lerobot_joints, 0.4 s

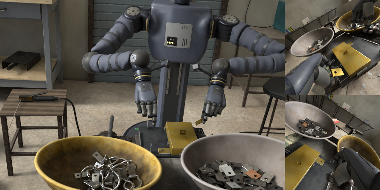R joints 59 26 -55 94 43 -74 43, 620 -49 731, 1 17 -98, 97 24 5, 24, tips 15 19 124, 15 74 125, 6 43 74, -10 40 66, -21 39 59. L joints 71 55 -89 129 31 -69 92, 490 143 690, 10 -21 -97, -99 -8 -9, 13, tips 15 -27 124, 15 -65 126, 7 -45 63, -10 -43 56, -22 -42 51. Torso joints 465. Base. Camera 1660 26 1296, -90 -10 -42, -14 99 6
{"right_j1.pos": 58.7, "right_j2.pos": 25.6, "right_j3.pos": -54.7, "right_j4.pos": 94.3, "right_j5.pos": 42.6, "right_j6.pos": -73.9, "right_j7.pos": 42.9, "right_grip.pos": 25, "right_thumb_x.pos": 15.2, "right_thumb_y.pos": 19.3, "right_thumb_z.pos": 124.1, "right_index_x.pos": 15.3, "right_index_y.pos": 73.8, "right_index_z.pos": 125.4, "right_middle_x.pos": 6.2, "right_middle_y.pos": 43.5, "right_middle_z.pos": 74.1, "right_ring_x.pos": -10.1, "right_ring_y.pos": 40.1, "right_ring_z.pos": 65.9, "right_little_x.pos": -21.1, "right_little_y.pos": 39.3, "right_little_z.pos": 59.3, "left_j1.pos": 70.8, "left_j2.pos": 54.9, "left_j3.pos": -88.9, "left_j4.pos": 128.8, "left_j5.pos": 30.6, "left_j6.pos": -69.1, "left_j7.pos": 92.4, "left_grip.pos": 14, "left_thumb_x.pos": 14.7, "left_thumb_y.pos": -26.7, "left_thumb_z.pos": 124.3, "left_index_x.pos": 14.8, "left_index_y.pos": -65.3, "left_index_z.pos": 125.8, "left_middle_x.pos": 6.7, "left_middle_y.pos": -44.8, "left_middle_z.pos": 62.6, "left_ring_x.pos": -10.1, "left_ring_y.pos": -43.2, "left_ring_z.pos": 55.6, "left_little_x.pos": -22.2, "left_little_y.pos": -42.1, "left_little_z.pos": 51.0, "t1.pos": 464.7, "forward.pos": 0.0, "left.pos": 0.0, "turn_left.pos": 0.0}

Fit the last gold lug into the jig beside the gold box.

{"right_j1.pos": 58.7, "right_j2.pos": 25.6, "right_j3.pos": -54.6, "right_j4.pos": 94.3, "right_j5.pos": 42.6, "right_j6.pos": -74.0, "right_j7.pos": 42.9, "right_grip.pos": 26, "right_thumb_x.pos": 15.1, "right_thumb_y.pos": 19.3, "right_thumb_z.pos": 124.0, "right_index_x.pos": 15.3, "right_index_y.pos": 73.6, "right_index_z.pos": 125.4, "right_middle_x.pos": 6.1, "right_middle_y.pos": 43.7, "right_middle_z.pos": 73.7, "right_ring_x.pos": -10.2, "right_ring_y.pos": 40.0, "right_ring_z.pos": 65.9, "right_little_x.pos": -21.6, "right_little_y.pos": 39.3, "right_little_z.pos": 59.7, "left_j1.pos": 67.3, "left_j2.pos": 54.4, "left_j3.pos": -87.8, "left_j4.pos": 127.3, "left_j5.pos": 30.8, "left_j6.pos": -69.1, "left_j7.pos": 99.9, "left_grip.pos": 0, "left_thumb_x.pos": 15.9, "left_thumb_y.pos": -42.2, "left_thumb_z.pos": 120.3, "left_index_x.pos": 16.9, "left_index_y.pos": -50.1, "left_index_z.pos": 121.5, "left_middle_x.pos": 6.7, "left_middle_y.pos": -44.8, "left_middle_z.pos": 62.5, "left_ring_x.pos": -10.2, "left_ring_y.pos": -43.5, "left_ring_z.pos": 55.3, "left_little_x.pos": -21.4, "left_little_y.pos": -41.3, "left_little_z.pos": 51.1, "t1.pos": 464.5, "forward.pos": -0.1, "left.pos": 0.0, "turn_left.pos": 0.0}
